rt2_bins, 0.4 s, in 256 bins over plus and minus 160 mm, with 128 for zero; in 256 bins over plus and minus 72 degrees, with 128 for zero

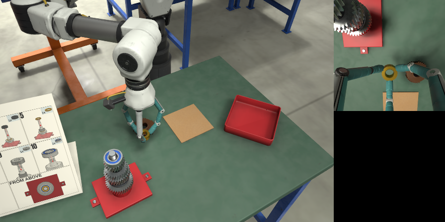R 640 -340 99, 0 0 -100, -88 48 0, 27, tips 0 -19 199, 17 10 199, -17 10 199. Base. Camera 1122 -508 765, -59 30 -75, 46 89 -1

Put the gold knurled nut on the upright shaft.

0 139 112 193 128 129 147 237 128 128 128 128 128 128 128 128 128 128 128 128
